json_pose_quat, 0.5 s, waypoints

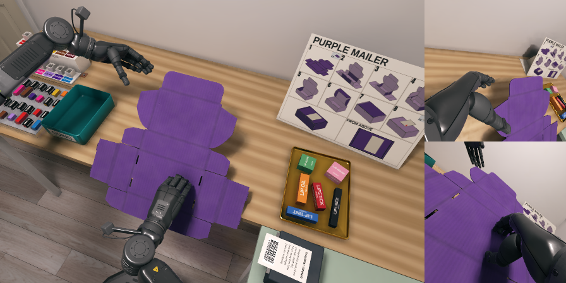R 398 -49 18, 59 0 -81, 81 0 59, 51, tips 15 16 124, 21 81 125, 4 82 125, -12 84 122, -27 86 110. L 641 154 208, -23 -80 -55, -96 9 28, 96, tips 15 12 123, 21 -106 124, 4 -106 125, -13 -107 122, -28 -104 102. Base. Camera 132 -253 754, 54 18 -83, 34 -94 2
{"right": {"position": [0.398, -0.049, 0.018], "rotation": [0.219, 0.673, 0.672, 0.217], "gripper": 0.051, "thumb": [0.015, 0.016, 0.124], "index": [0.021, 0.081, 0.125], "middle": [0.004, 0.082, 0.125], "ring": [-0.012, 0.084, 0.122], "little": [-0.027, 0.086, 0.110]}, "left": {"position": [0.641, 0.154, 0.208], "rotation": [0.422, 0.640, -0.605, 0.216], "gripper": 0.096, "thumb": [0.015, 0.012, 0.123], "index": [0.021, -0.106, 0.124], "middle": [0.004, -0.106, 0.125], "ring": [-0.013, -0.107, 0.122], "little": [-0.028, -0.104, 0.102]}, "base": [0.000, 0.000, 0.000]}

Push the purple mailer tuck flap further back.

{"right": {"position": [0.399, -0.050, 0.016], "rotation": [0.208, 0.676, 0.676, 0.205], "gripper": 0.056, "thumb": [0.015, 0.012, 0.124], "index": [0.021, 0.082, 0.125], "middle": [0.004, 0.083, 0.125]}, "left": {"position": [0.635, 0.066, 0.167], "rotation": [0.418, 0.640, -0.606, 0.220], "thumb": [0.015, 0.009, 0.124], "index": [0.021, -0.103, 0.125], "middle": [0.004, -0.105, 0.125], "ring": [-0.013, -0.104, 0.122], "little": [-0.028, -0.102, 0.103]}}
